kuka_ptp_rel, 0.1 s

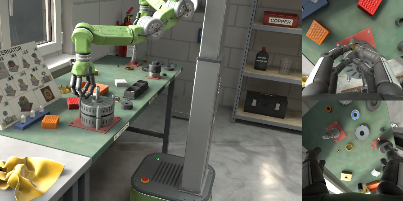R joints 34 -28 86 52 125 141 -60, 397 -412 242, 0 0 -100, -87 49 0, 126, tips 19 -83 141, 18 82 142, -18 83 142, -18 -83 141. L joints 49 -21 70 44 37 -113 52, 338 496 117, 0 -1 -100, -43 -90 0, 8, tips 19 12 146, 18 -12 146, -18 -5 145, -18 5 145. Torso joints 786. Base. Camera -296 1673 614, 26 -90 -36, -95 -30 8

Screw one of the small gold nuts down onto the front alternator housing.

L: PTP_REL {A1 -0.15, A2 1.43, A3 -1.63, A4 0.55, A5 0.20, A6 -0.55, A7 -12.03}
L: GRIP(0.0)
